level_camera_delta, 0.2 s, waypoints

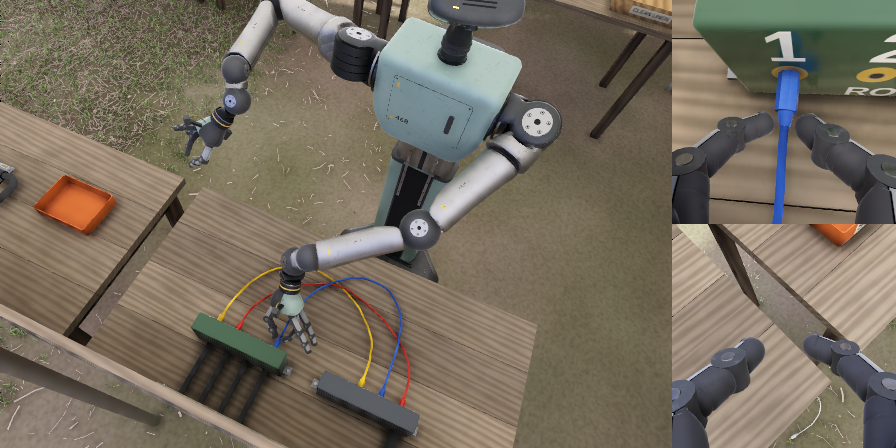R -366 1051 828, -64 71 -30, -44 -1 90, 25, tips 0 -22 145, 23 102 129, 0 21 147, -23 101 131. L -82 1248 357, -16 74 -65, -91 15 39, 13, tips 0 17 144, 23 -97 134, 0 -14 145, -23 -95 135. Base. Camera 2148, 5 86 50, 100 -6 0

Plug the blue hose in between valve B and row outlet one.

R500500500500500500499t500500500i500500500m500500500r500503497 L507478511501498501516t500507501i500494495m500492501r500493495 B500500500
